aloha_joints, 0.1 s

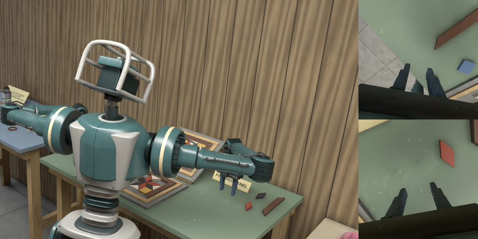R joints 69 79 -78 112 -97 83 -122, 384 -384 67, 0 0 -100, -43 -90 0, 51. L joints 80 76 -85 118 -94 87 -118, 378 340 97, 0 0 -100, 35 -94 0, 36. Torso joints 423. Base. Camera -1246 -629 923, 91 27 -32, 31 -95 8
[1.396, 1.333, -1.489, 2.061, -1.647, 1.511, -2.058, 0.33, 1.196, 1.381, -1.362, 1.954, -1.691, 1.447, -2.126, 0.47, 0.423, 0.000, 0.000, 0.000]

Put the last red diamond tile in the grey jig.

[1.396, 1.332, -1.489, 2.061, -1.648, 1.512, -2.058, 0.33, 1.178, 1.430, -1.347, 1.806, -1.664, 1.428, -2.304, 0.47, 0.423, 0.000, 0.000, 0.000]
